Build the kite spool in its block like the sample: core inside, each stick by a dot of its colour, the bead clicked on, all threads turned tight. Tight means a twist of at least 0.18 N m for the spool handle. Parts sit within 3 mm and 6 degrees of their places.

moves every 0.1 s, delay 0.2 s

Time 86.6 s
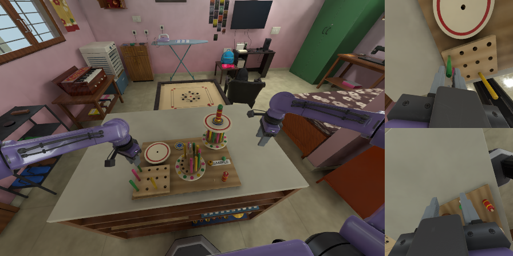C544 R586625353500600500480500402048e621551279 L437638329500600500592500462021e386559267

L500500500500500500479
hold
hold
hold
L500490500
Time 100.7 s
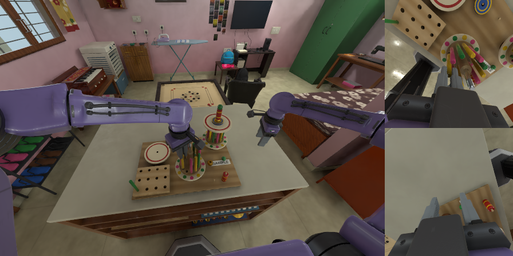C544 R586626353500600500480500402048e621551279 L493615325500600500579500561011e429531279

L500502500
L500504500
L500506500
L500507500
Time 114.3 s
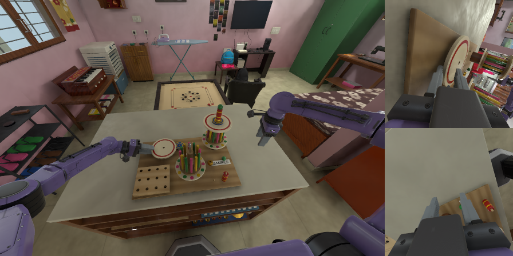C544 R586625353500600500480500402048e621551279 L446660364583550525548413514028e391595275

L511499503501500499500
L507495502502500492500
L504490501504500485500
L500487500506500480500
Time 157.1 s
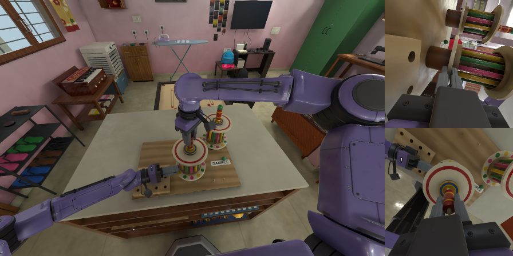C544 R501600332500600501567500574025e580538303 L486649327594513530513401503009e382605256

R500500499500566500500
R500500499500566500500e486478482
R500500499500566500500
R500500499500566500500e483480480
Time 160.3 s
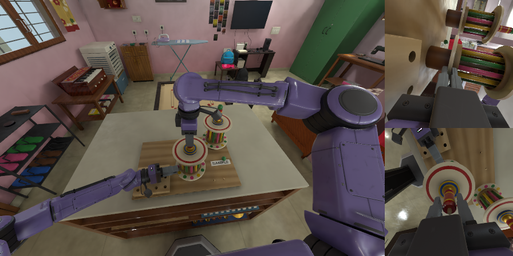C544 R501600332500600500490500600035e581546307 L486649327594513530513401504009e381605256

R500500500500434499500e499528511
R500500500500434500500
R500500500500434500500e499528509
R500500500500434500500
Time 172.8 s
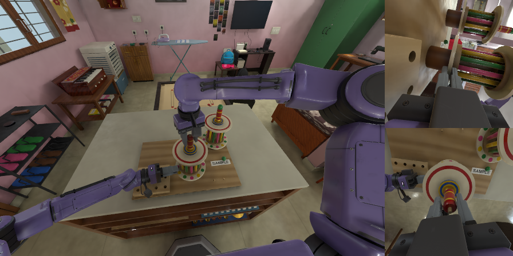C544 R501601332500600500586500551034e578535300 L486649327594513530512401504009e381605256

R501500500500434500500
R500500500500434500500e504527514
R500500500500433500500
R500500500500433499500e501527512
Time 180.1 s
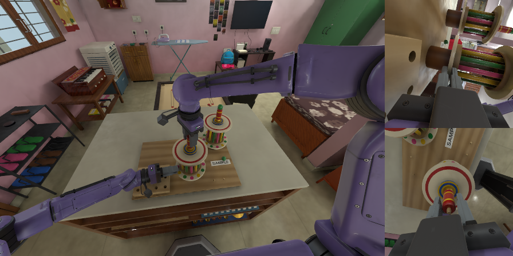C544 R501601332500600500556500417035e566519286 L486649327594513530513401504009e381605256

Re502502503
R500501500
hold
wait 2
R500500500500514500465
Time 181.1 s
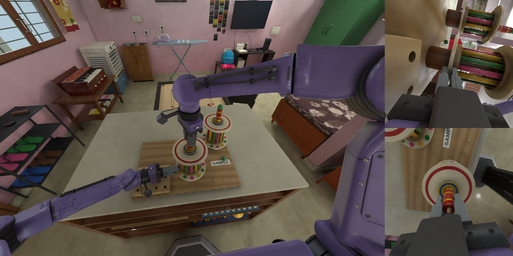C544 R501602332500600500544500410026e565519285 L486649327594513530513401504009e381605256

hold
hold
hold
R500500500500486500510
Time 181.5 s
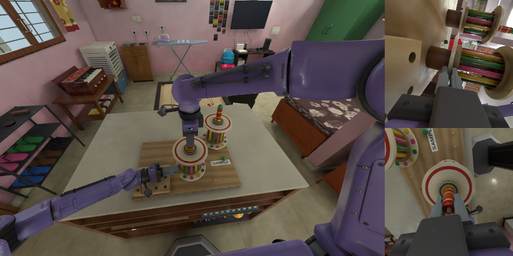C544 R501602332500600500507500400025e561516281 L486649328594513530513401504009e382605256

R500500500500471500500e514507512
R500500500500459500500
R501500500500460500500
R501499500500472500500
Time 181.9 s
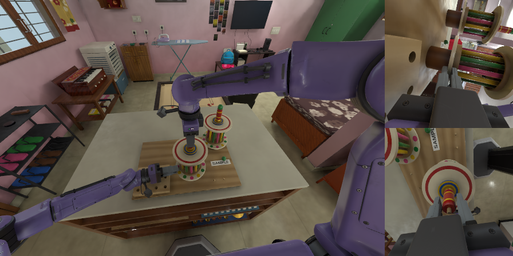C544 R501602332500600500521500402035e562517283 L486649327594513530513401504009e382605256

R501499499500486500500
hold
hold
R500500500
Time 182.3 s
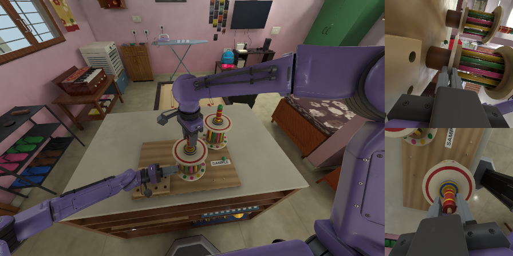C544 R501601332500600500555500417035e566520286 L486649327594513530513401504009e381605256

R500500500500502500465
R500500500500514500500e496497497
R500500500500529500500
R500500500500540500500
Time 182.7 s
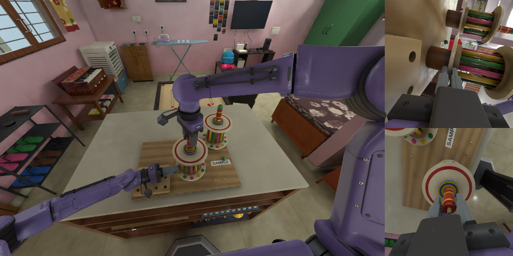C544 R501601332500600500555500417025e566520286 L486649327594513530513401504009e381605256

R500500500500541500500e485491485
R500500500500530500500
hold
hold
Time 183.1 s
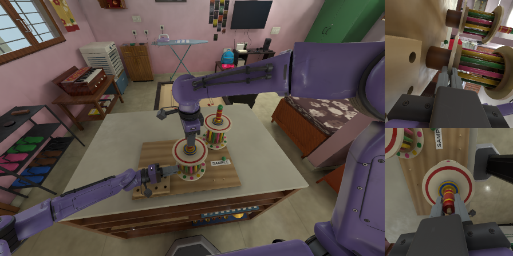C544 R501602332500600500520500402026e562517283 L486649327594513530513401504009e382605256

hold
R500500500500500500511
hold
hold
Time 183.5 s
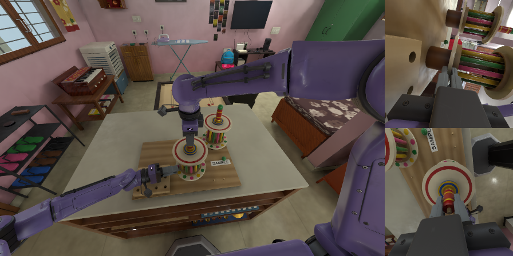C544 R501602332500600500507500400025e561516281 L486649327594513530513401504009e382605256

hold
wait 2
R501508499500492500500
R501516499500482500500
R501516499500463500500e513512518
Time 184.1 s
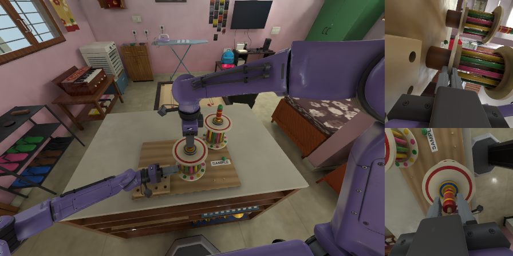C544 R501602332500600500507500400036e561516281 L486649327594513530513401504009e382605256

R500509500500447500500e521516523
R500502500500436500500e525519524
R501500500500432500500
R501499500500432500500e522522523
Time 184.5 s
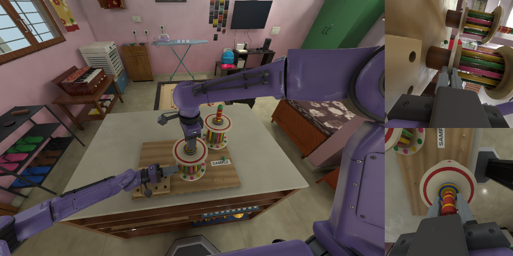C544 R501606331500600500543500410036e565520286 L486649327594513530513401504009e382605256

R500499500500436500500
R500500500500455500500
hold
R500500500500494500500
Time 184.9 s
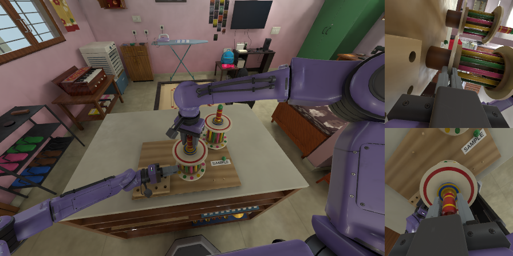C544 R501606332500600500595500469036e573527295 L486648327594513530513401504009e381605256

hold
hold
R501500499500523500464e495493494
R501500499500546500500
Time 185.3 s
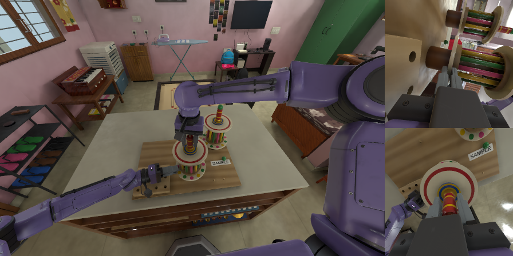C544 R501606332500600500599500489036e574529296 L486649327594513530513401504009e382605256

R500500499500564500500e482479480
R500500500500568500500
R500500500500565500500e478481478
R500499500500561500500
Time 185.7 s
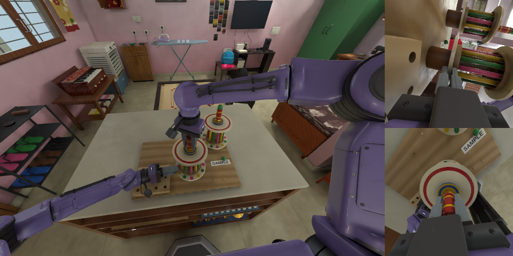C544 R501606332500600500586500450026e570525292 L486649327594513530513401504009e381605256

R500499500500552500500e481487482
R500499500500542500500
R500499499500527500500
hold
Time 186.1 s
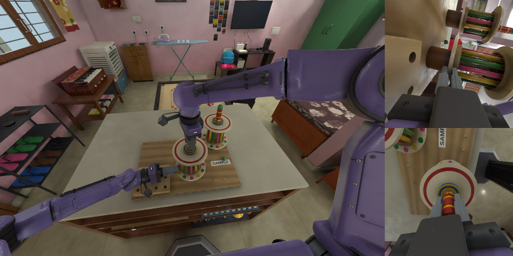C544 R501606332500600500530500405026e563519285 L486649327594513530513401504009e381605256

hold
R500499500
hold
R500499500500501500513
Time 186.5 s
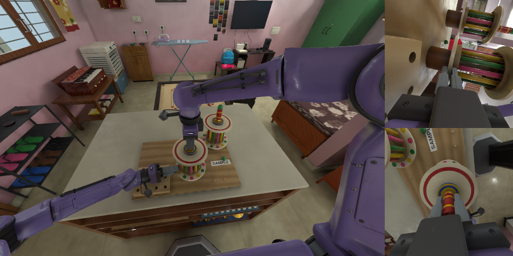C544 R501606332500600500507500400025e560517282 L486649327594513530513401504009e382605256

hold
hold
hold
R501497500
R501483499
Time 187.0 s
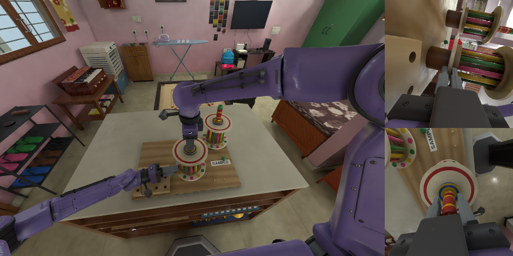C544 R501606332500600500506500400038e560517283 L486649327594513531513401504009e382605256

R501464499e507494490
R502446499e510492486
R504437500e510492485
R511438502e512493485
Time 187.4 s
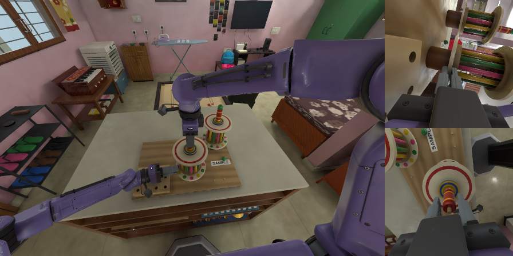C544 R501599332500600500506500400038e561516281 L486649327594513531513401504009e382605256

R520446505e514494488
R533466510e521497493
R544488514e527501498
R550513517e531505503
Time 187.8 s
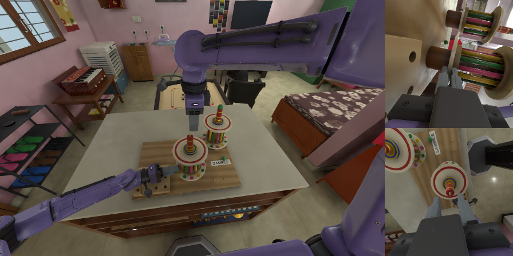C544 R505578333500600500506500400038e566513276 L486649327594513531513401504009e382606256

R552529519e532508506
R551540519e531510509
R548545518e531513510
R545548516500499505500
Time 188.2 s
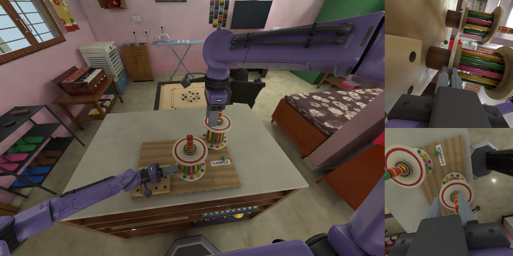C544 R522582339500600500506500400038e576515276 L486649327594513531513401504009e381606256

R541550514500500511500
R539551513499500517500
R537552512499500521500e558540509
R535553511499500522500e559549507
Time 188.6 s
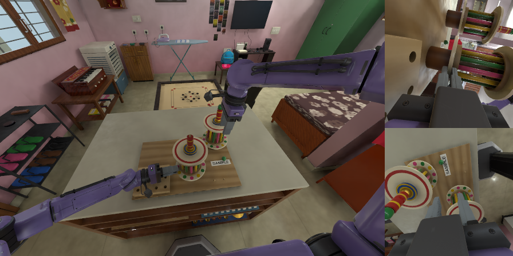C544 R538599345492600499507500400038e589520280 L486649327594513531512401504009e382606256

R533554510499500523500e557555504
R531555509499500523500e549557502
R529555509499500523500e542559501
R526557507499500523500e533559501
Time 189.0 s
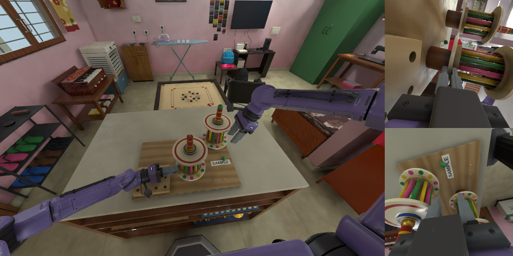C544 R550618349465594497507500400038e609536283 L486648327594513531512401504009e381605256

R521559506499501523500e524557503
R512561504499501522500e513551508
R501559503499501521500e504548514
R489550501500500518500e496539518
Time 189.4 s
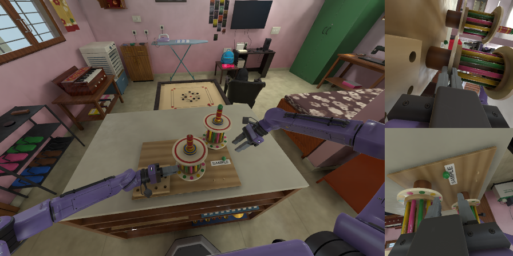C544 R558638352440580495507500400038e621557284 L486648327594513531513401504009e381606256

R480538500500500514500
R482521499500500509500
hold
hold
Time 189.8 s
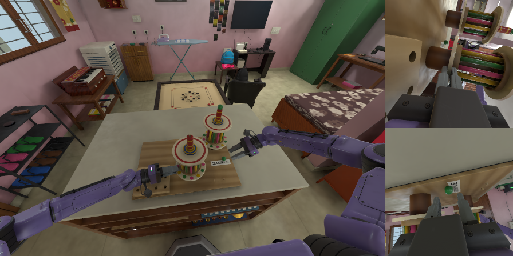C544 R555656352425566495507500400038e621571289 L486648327594513531513401504009e381605255

hold
hold
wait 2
R499499500
hold
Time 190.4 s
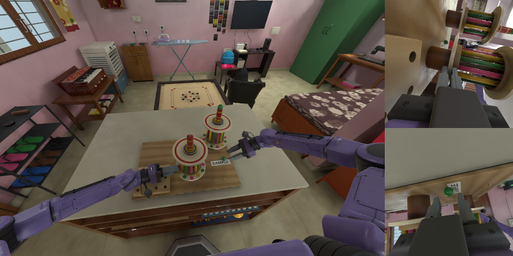C544 R554656352424564495507500400038e620573290 L486648327594513531513401504009e381605256

hold
hold
R489509498
R480516497
R479517497
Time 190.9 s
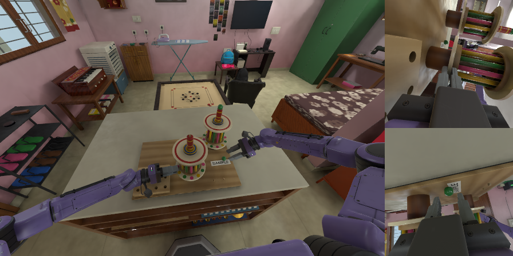C544 R553656352424564495507500400038e620573291 L486648327594513531513401504009e381605256

R487510499
hold
R499501499501500500500
hold
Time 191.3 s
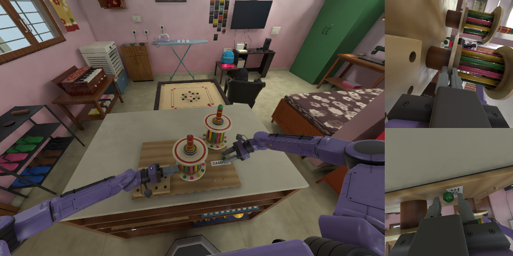C544 R547661351424564495507500400038e618574294 L486648327594513531512401504009e382605256

hold
hold
R500500500500500500462
hold
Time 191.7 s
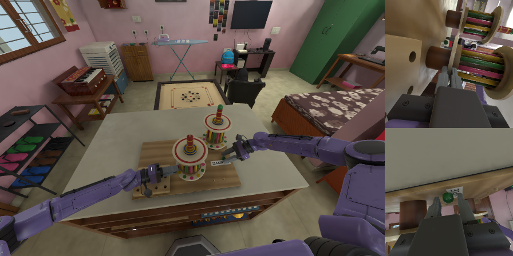C544 R547661351424564495507500400038e618574294 L486648327594513531513401504009e381605256

hold
hold
R505494500
R512484499
R511470496
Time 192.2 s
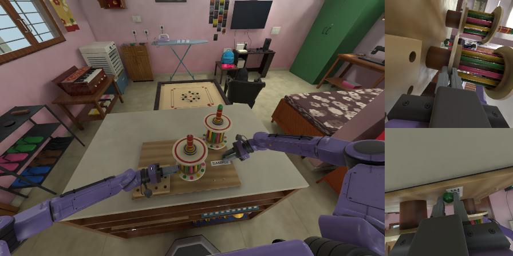C544 R547661351424564495507500400022e617574294 L486648327594513531513401504009e381605256

R499458490
R482450486
R469446483e507479485
R464445484e504478487
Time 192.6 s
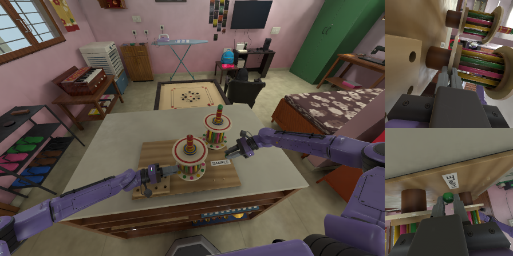C544 R549651349424564496506501400022e621570289 L486649327594513531513401504009e381605256

R463444485e501478490
R464442488e498477493
R466441490
R467440491
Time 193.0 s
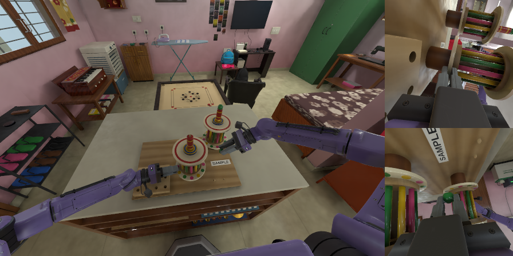C544 R537631344424565495507501400022e623562284 L486649327594513531513401504009e382605256

R469440491
R468439491
R468439491e487473498
R465442490e484473500
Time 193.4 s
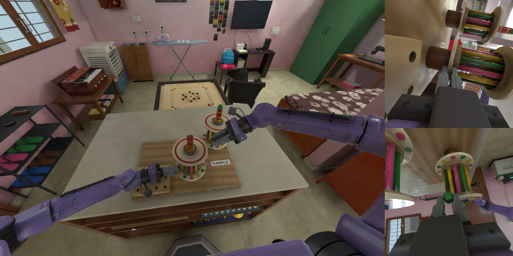C544 R525611340424565495507500400022e621553283 L486649327594513531513401504009e382606256

R462445488e481473501
R459454485e478473502
R457466483e477476504
R463483485
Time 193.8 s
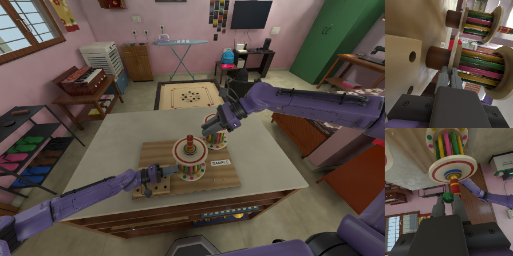C544 R512590337424565495507500400022e615543282 L486649327594513531513401504009e382606256

R475499489
R488508495
hold
R500503500
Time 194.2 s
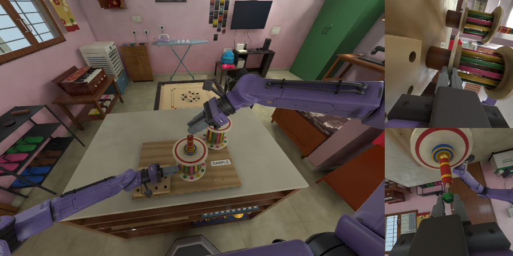C544 R500585332424565495507500400022e608536283 L486649327594513531513401504009e382606256

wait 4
R501500500
hold
hold
R501502499
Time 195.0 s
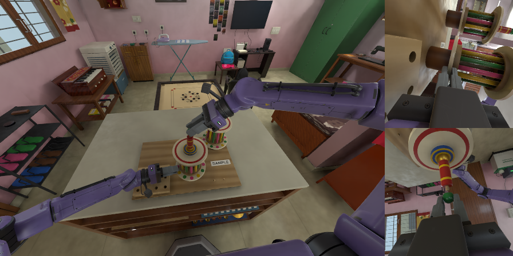C544 R500586332424564495507500400022e607536284 L486649327594513531513401504009e382606256

R501504499
R501506499
R501506499
R500507499
R500508500
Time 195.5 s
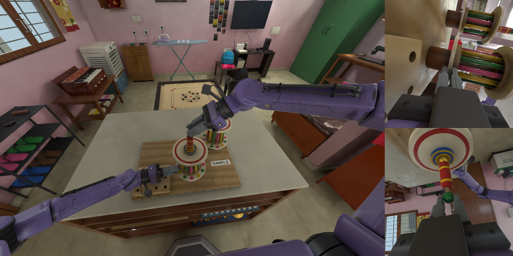C544 R500587332424564495507500400022e608536284 L486649327594513531513401504009e382606256

R500509500
R501509500
R501509500
R501511500
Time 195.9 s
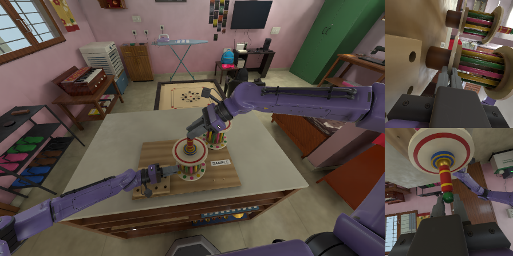C544 R500590332424564495507500400022e608537285 L486649327594513531513401504009e382606256

hold
R501510500
hold
hold
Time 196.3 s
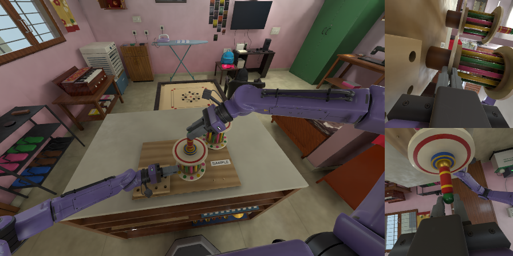C544 R500591332422563496506501400023e608538286 L486649328594513531513401504009e382606256

hold
R500503500
R500498500
hold
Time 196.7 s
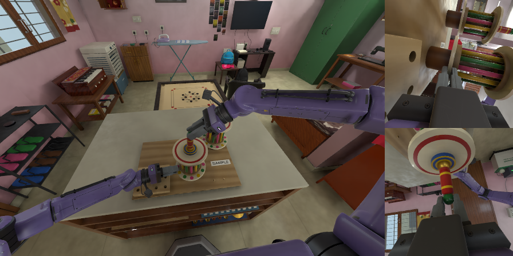C544 R500591332422563496506501400022e609538286 L486649328594513531513401504009e382606256

R501497500
hold
hold
hold
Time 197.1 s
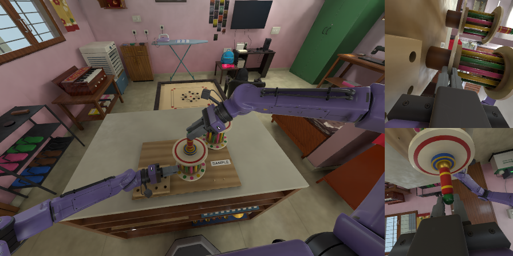C544 R500591331424565495507500400022e608537285 L486649327594513531512401504009e381606255

R500497499500500500516 L501500499500501501521
hold
hold
hold
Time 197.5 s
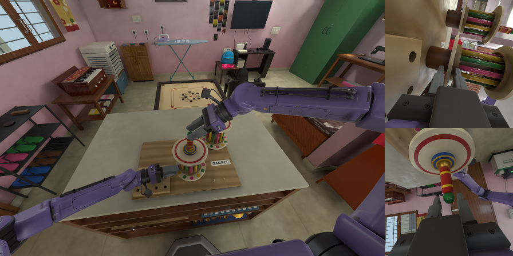C544 R500590332424565495507500400038e607537285 L486649327594514530513401504030e381605256

R502499501 L497500500
R508488501 L484498495
R518474501e513503487 L469494490
R530466501 L455485486
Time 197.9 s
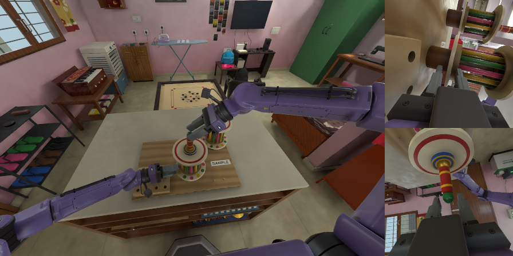C544 R500590332424565495507500400038e607537285 L486649327594514530513401504030e381605256

R541467501 L450476485
R552478504 L451468485
R558490506e532528480 L456466487
R560503507e533539484 L465469489
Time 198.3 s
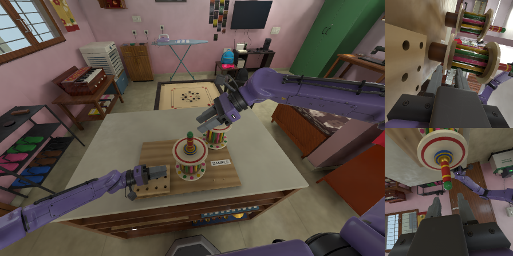C544 R511579332424565495507501400038e613538279 L471643323594514530514401504030e376598247

R557509508e530545489 L474476491
R547512508e522537491 L485486495
R535510507 L493493498
R519507504
